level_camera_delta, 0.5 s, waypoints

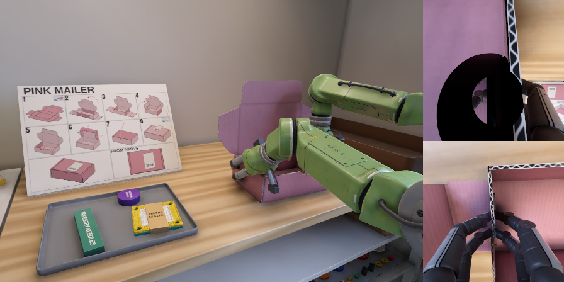R 331 330 775, 2 100 -3, -92 0 -38, 0, tips 18 -5 146, 18 7 146, -18 4 145, -18 -8 145. L 101 310 711, -29 63 72, -92 0 -38, 7, tips 18 13 143, 18 -10 142, -18 -8 145, -18 13 143. Base. Camera 353, 1 29 96, 100 -3 0

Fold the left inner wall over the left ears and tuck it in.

R502508498499500499500t502520489i499471482m499475486r499526485 L500523499499500499493t500494498i500507497m500518492r500487495 B500500500
